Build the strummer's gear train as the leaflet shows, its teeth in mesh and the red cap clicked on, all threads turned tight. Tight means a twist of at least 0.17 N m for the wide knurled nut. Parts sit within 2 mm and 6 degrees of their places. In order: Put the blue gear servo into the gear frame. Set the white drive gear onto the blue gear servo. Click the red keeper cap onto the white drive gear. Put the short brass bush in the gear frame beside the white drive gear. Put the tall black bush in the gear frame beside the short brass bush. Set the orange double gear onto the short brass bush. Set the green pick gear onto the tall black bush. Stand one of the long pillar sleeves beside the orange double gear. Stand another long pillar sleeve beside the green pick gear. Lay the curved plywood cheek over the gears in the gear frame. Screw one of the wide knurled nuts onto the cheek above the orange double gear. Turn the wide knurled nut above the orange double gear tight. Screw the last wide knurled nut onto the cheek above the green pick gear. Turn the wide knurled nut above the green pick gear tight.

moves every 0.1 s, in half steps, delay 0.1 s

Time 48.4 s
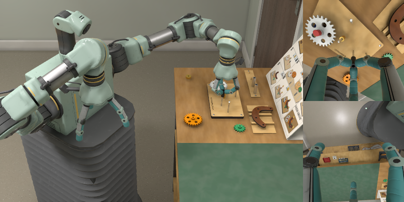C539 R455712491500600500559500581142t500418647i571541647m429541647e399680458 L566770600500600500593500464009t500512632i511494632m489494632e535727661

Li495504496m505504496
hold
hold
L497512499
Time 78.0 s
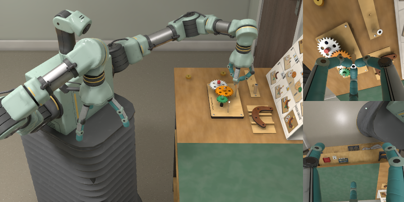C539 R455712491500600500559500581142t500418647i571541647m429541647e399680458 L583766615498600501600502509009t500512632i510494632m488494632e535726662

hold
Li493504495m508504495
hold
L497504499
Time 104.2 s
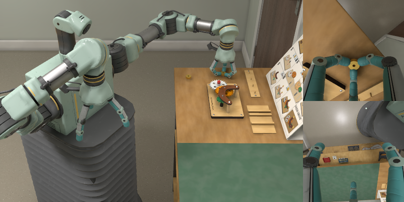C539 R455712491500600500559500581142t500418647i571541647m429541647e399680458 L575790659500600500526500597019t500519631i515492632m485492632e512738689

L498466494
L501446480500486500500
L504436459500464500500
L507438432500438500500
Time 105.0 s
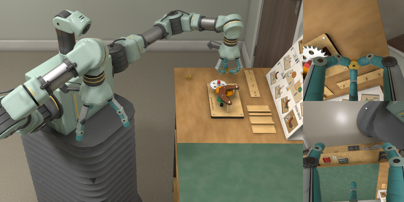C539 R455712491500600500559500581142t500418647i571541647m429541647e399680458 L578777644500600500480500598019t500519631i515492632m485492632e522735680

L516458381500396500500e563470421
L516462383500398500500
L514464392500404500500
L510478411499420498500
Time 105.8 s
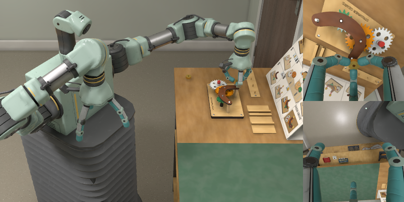C539 R455712491500600500559500581142t500418647i571541647m429541647e399680458 L583771615500600500413500549019t500519631i515492632m485492632e534731663

hold
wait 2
L499498498
hold
L499502498
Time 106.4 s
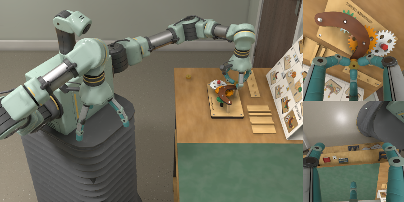C539 R455712491500600500559500581142t500418647i571541647m429541647e399680458 L583771615500600499412500548019t500519631i515492632m485492632e534731663

L499504498
L497506499502500499500
L497504499
L497502499
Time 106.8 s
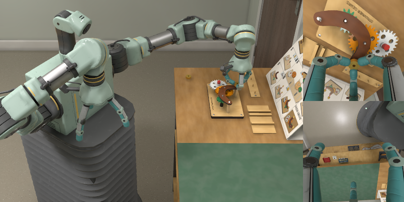C539 R455712491500600500559500581142t500418647i571541647m429541647e399680458 L583773615500600500412500548019t500519631i514492632m485492632e534732663

hold
hold
L497500499500544500500t500495498i490504494m509506494
L497500499500588500500t500492496i487506491m512508491
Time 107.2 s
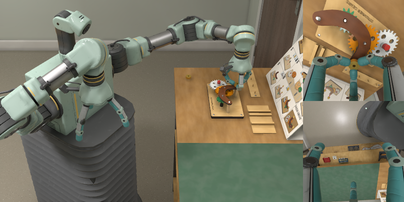C539 R455712491500600500559500581142t500418647i571541647m429541647e399680458 L583773615501600500414501550019t500519631i514492631m485492632e534732663

L496500498500628500500m513507491
L494500499500642500500
L494500499500646500500
L496500501501648502500
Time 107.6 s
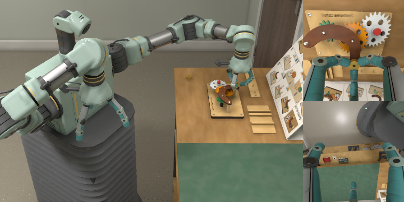C539 R455712491500600500559500581142t500418647i571541647m429541647e399680458 L583773615501600499467501594019t500519631i514492631m484493631e534730663

L496500501502648499500
L496500501502648499500
L496500501500648500500
L497500499500648500500
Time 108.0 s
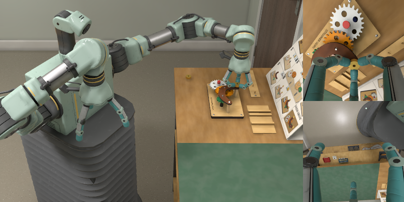C539 R455712491500600500559500581142t500418647i571541647m429541647e399680458 L583773615501600500544500590019t500519631i514492631m484493631e534729664

L497500499500648500500
L497500499502648499500
L497500499502648499500
L498500501502648499500i488508492m514506491
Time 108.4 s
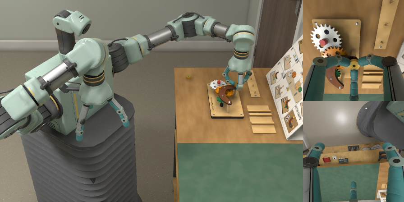C539 R455712491500600500559500581142t500418647i571541647m429541647e399680458 L582773615500600500595500531019t500519631i514491631m484493631e533727664

L498500501500648500500e497484499
L498500501500648500500
L498500501500648500500
L499500498500648500500
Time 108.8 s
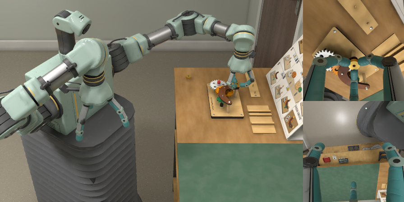C539 R455712491500600500559500581142t500418647i571541647m429541647e399680458 L582773615500600500589500454019t500519631i514492631m484493631e533725664

L499500498500648500500
L499500498500648500500
L499500498499648498500
L499498498499648498500
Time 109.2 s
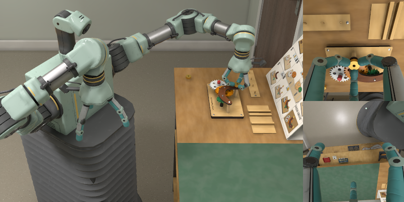C539 R455712491500600500559500581142t500418647i571541647m429541647e399680458 L583773615500600500530500404019t500519631i514491631m484493631e533723664

L499498498499650498500i489509492m515505491
L499498498500650500500
L498500497502648499500
L498500497500648500500
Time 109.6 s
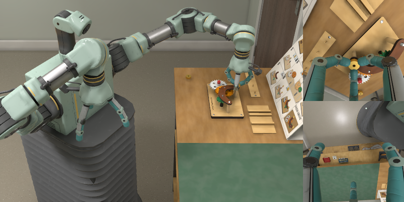C539 R455712491500600500559500581142t500418647i571541647m429541647e399680458 L583773615500600500452500412019t500519631i514492631m485492632e532722664

L498500497500648500500
L498500497500640500500t500494497i491507494m511504494e500482493
L496500498500604500500t500498499i497502498m504502498
L496500498500562500500t500501500i501500500m499500500
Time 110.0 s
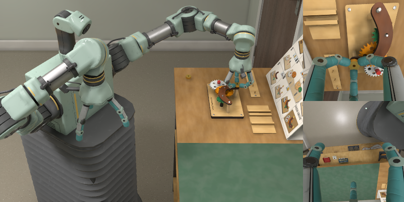C539 R455712491500600500559500581142t500418647i571541647m429541647e399680458 L583773615500600500405500468019t500519632i514492632m485492632e532719664

Lt500502500i502499500m498499500
L497498499t500504500i503498500m498498500
Lt500504500i503498500m498498500
Lt500502500m498498500
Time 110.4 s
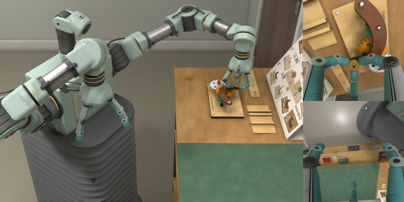C539 R455712491500600500559500581142t500418647i571541647m429541647e399680458 L583773615500600500402500480026t500523632i517490632m482490632e532719663

Li503499500
Li502499500m498499500
L497496499500476500500t500500501i502499501
L497496499500434500500m499499501
L497498499500392500500
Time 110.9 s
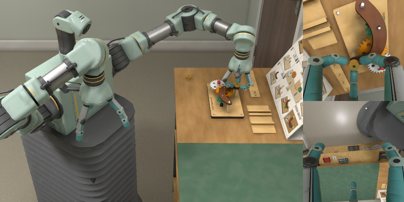C539 R455712491500600500559500581142t500418647i571541647m429541647e399680458 L583773615500600500405500470031t500524632i520489632m479489632e532719663

L497498499500366500500
L496498501500358500500
L496496501500354500500
L496496501500354500500
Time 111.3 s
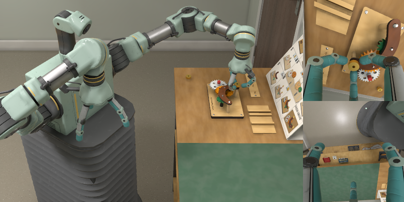C539 R455712491500600500559500581142t500418647i571541647m429541647e399680458 L583773615500600500450500413031t500524633i520489633m479488633e532721664

L497496499500352500500
L497496499500352500500
L497496499502352499500
L497496499500352500500
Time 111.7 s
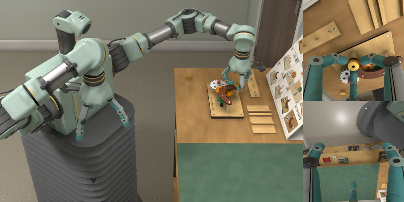C539 R455712491500600500559500581142t500418647i571541647m429541647e399680458 L583773615500600500527500404031t500524633i520489633m479488633e533723664

L497496499500354500500
L497496499500354500500
L496496501500352500500
L496496501500352500500
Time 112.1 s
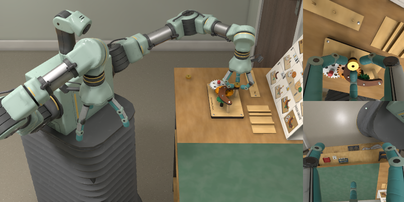C539 R455712491500600500559500581142t500418647i571541647m429541647e399680458 L583773615500600500588500452031t500524633i520489633m479488633e533725664

L496496501500352500500
L497496499500354500500e504504495
L497496499500354500500
L497496499500352500500
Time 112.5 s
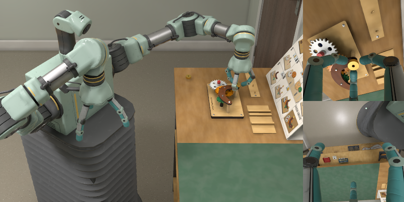C539 R455712491500600500559500581142t500418647i571541647m429541647e399680458 L583773615500600500595500530031t500524633i520489633m479488633e533726664

L497496499500352500500
L496498501501352502500
L497496499500352500500
L497496499500352500500
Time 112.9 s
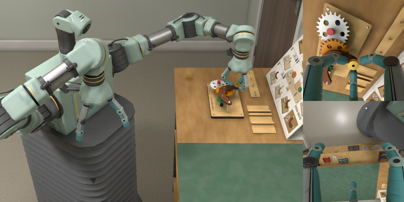C539 R455712491500600500559500581142t500418647i571541647m429541647e399680458 L583773615500600500545500589031t500524633i520489633m479488633e534728664

L497496499500354500500
L497496499500354500500
L497496499500354500500
L497496499500352500500t500495500i496502500m505502500
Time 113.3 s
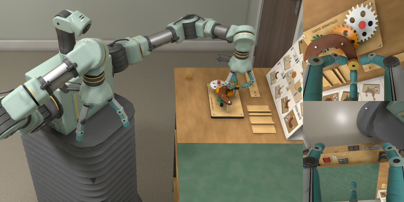C539 R455712491500600500559500581142t500418647i571541647m429541647e399680458 L583773615500600500468500595031t500524633i520489633m479488633e534730663

L497496499500352500500
L496496501500376500500t500495500i496502500m505503500
L496498501500420500500t500496500i496503500m505503500
L497496499500460500500t500502500i496503500m500500499
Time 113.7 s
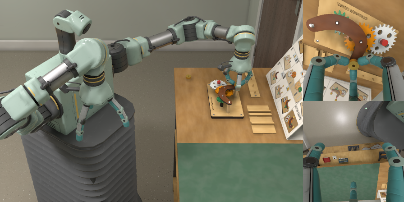C539 R455712491500600500559500581142t500418647i571541647m429541647e399680458 L583773615500600500414500551021t500519633i516491633m484491633e534732663

Lt500500499i497501499m503502498
Lt500495496i492503494m508505494
Li492504494m509506494
L496496501500508500500t500493496i491505493m511506493
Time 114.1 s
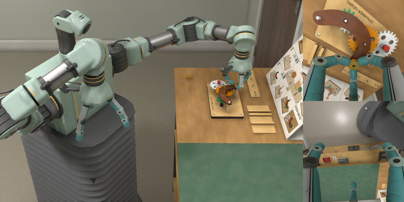C539 R455712491500600500559500581142t500418647i571541647m429541647e399680458 L583773615500600500411500546019t500519632i515492632m485491632e535733663

L496496501500546500500i491504494
L496496501500588500500
L497496499499624498500
L497496499499640498500
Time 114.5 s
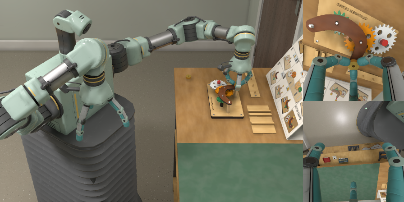C539 R455712491500600500559500581142t500418647i571541647m429541647e399680458 L583773615500600500433500574019t500518632i515492632m485492632e534732663

L497496499500646500500i491505494m511505493
L497496499500646500500t500493496i489506493m512506492e497480499
L497496499500646500500t500492495i488507491m514507490
L497496499500646500500t500491495
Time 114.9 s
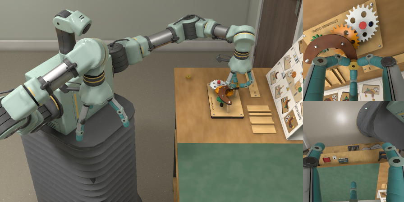C539 R455712491500600500559500581142t500418647i571541647m429541647e399680458 L583773615500600500505500600018t500518632i515492632m485492632e534729664

L497496499500648500500
L497494499500648500500
L497494499499648498500
L497494499499648498500
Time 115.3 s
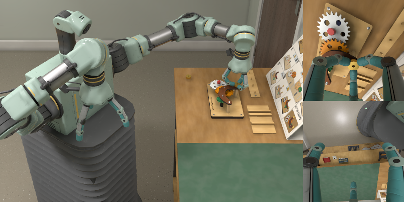C539 R455712491500600500559500581142t500418647i571541647m429541647e399680458 L583773615500600500575500566018t500518631i515492632m485492632e533727664

L497496499499648498500
L496496498500646500500
L496496498500646500500
L496496498502646499500
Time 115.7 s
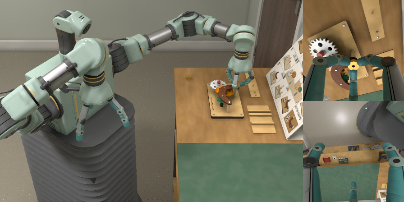C539 R455712491500600500559500581142t500418647i571541647m429541647e399680458 L583773615500600500600500492018t500518631i515492631m485492632e533726664

L497496499500648500500
L497494499500648500500
L497496499500648500500
L496496498499648498500
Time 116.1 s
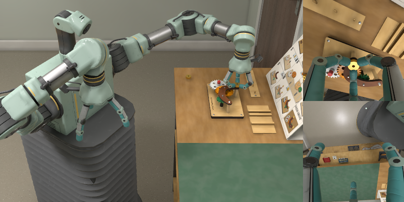C539 R455712491500600500559500581142t500418647i571541647m429541647e399680458 L583773615500600500564500423018t500518631i515492631m485491632e533724664

L496496498499648498500
L496496501500648500500e498482497
L497496499500646500500
L497496499500646500500i487506492m514506490
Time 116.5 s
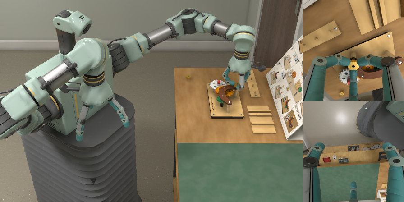C539 R455712491500600500559500581142t500418647i571541647m429541647e399680458 L583773615500600500489500401018t500517631i515492631m485491632e532722664

L497496499500646500500
L497496499500648500500
L497496499500648500500
L497496499499640498500t500494496i490505494m511505493
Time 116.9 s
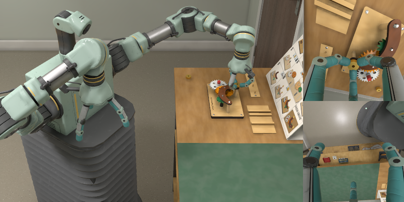C539 R455712491500600500559500581142t500418647i571541647m429541647e399680458 L583773615500600500422500438018t500517631i515492632m486491632e532720664

L497496499499604498500t500498499i496502498m504502498
L497496499500562500500t500501500i501500500m499500500
Lt500502500i502499500m499499500
Lt500503500i503499500m498498500
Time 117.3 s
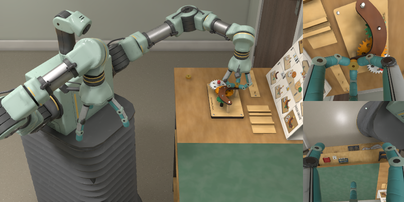C539 R455712491500600500559500581142t500418647i571541647m429541647e399680458 L583773615500600500402500479022t500519632i516491632m483490633e532720664

Lt500504500i503498500m498498500
Lt500504500i504497500m496498499
Lm497499500
hold
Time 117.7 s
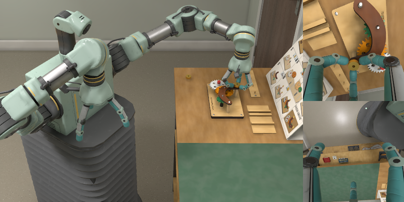C539 R455712491500600500559500581142t500418647i571541647m429541647e399680458 L583773615500600500402500480031t500524632i520489632m480488632e532719664

L496496501499476498500t500500501
L496496501499434498500
L496496501500392500500
L497496499500366500500
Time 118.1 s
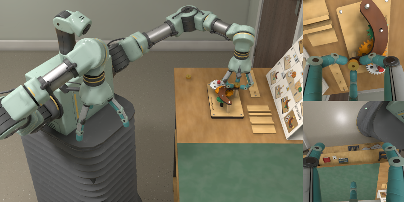C539 R455712491500600500559500581142t500418647i571541647m429541647e399680458 L583773615500600500411500455032t500524633i521488632m480488632e532720664

L497496499500356500500
L497496499500354500500
L497496499500354500500
L497496499500354500500
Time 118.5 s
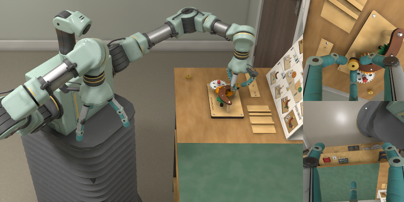C539 R455712491500600500559500581142t500418647i571541647m429541647e399680458 L583773615500600500468500405032t500524633i521488632m480488632e532722664

L497496499500352500500e506504494
L497496499500352500500
L497496499500352500500
L497496499500352500500
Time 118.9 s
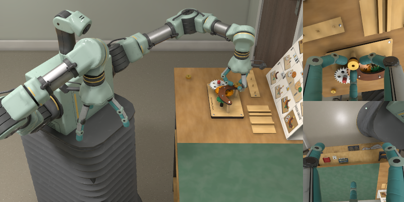C539 R455712491500600500559500581142t500418647i571541647m429541647e399680458 L583773615500600500546500411032t500524633i521488632m480488632e533723664

L497496499500352500500
L497496499500352500500
L497496499500354500500
L497496499500354500500
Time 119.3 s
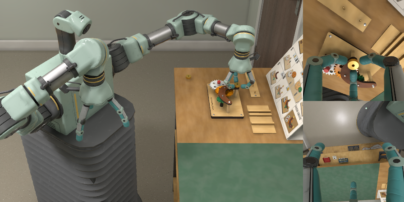C539 R455712491500600500559500581142t500418647i571541647m429541647e399680458 L583773615500600500596500471032t500524633i521488632m480488632e533725664

L496496501500354500500
L496496501500352500500
L496498501500352500500
L497498499500352500500
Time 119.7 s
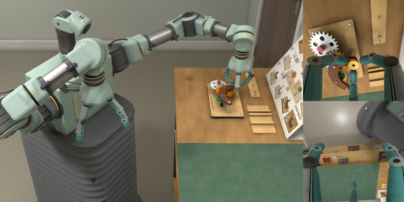C539 R455712491500600500559500581142t500418647i571541647m429541647e399680458 L583773615500600500588500548032t500524633i521488632m480488632e533727664

L497496499500352500500e506502491
L497496499500352500500
L497496499500352500500
L497496499500354500500
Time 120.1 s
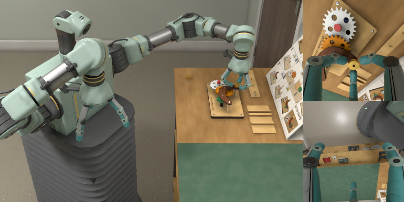C539 R455712491500600500559500581142t500418647i571541647m429541647e399680459 L583773615500600500526500597032t500524633i521488632m480488632e533728664

L497496499500354500500
L497496499500354500500
L497496499500352500500t500495500i496502500m504502500
L497496499500352500500
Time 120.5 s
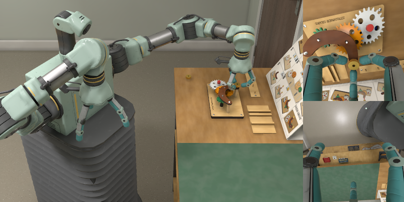C539 R455712491500600500559500581142t500418647i571541647m429541647e399680459 L583773615500600500449500586030t500522633i520489632m480488633e534730663

L497496499500376500500t500495500m504503500
L497496499500418500500t500496500i496502500m504503500
Lt500502500m499500500
Li496502500
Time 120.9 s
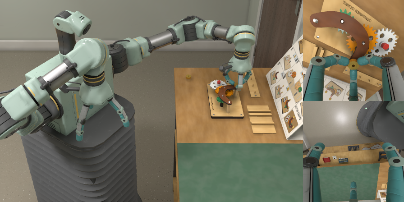C539 R455712491500600500559500581142t500418647i571541647m429541647e399680459 L583773615500600500412500547022t500519633i516491633m483490633e534732663

Lt500498498i498501499m504502498
Lt500492496i493504495m510506494
Lt500489494i489506491m515508491
L498496501499524498500t500493496i491505494m511506493
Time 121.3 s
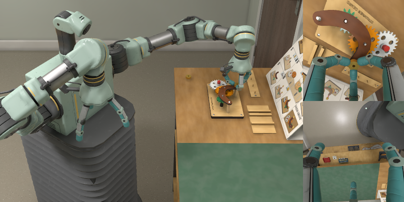C539 R455712491500600500559500581142t500418647i571541647m429541647e399680459 L583773615500600500411500546019t500518632i514492632m484491632e534732663

L498496501499566498500
L498496501500608500500
L497496499500634500500t500493496m511506493
L497496499500644500500t500492496i489505493m512507492
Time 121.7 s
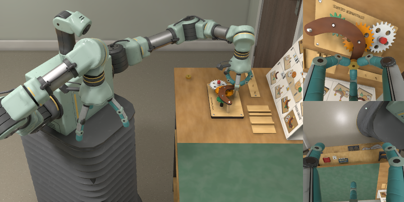C539 R455712491500600500559500581142t500418647i571541647m429541647e399680459 L583773615500600500440500580019t500518632i515492632m485491632e534731663

L497496499500646500500t500491494i488506491m514508490
L497496499500648500500t500490494i487506491
L497496499500648500500
L499496498500648500500
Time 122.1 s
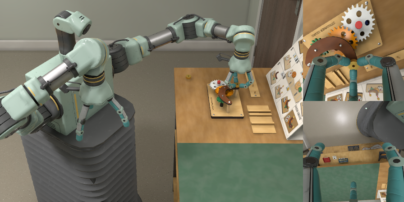C539 R455712491500600500559500581142t500418647i571541647m429541647e399680459 L583773615500600500515500599019t500517632i515492632m485491632e534729664

L499496498500648500500
L499496498499648498500
L498496497499646498500
L496496498499646498500e501482497
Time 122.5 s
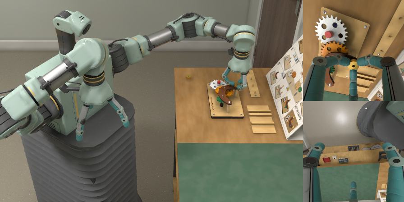C539 R455712491500600500559500581142t500418647i571541647m429541647e399680459 L583773615500600500581500558019t500517632i515492632m485491632e533728664

L496496498500646500500
L496496498500648500500
L496496498500648500500
L496496498500648500500
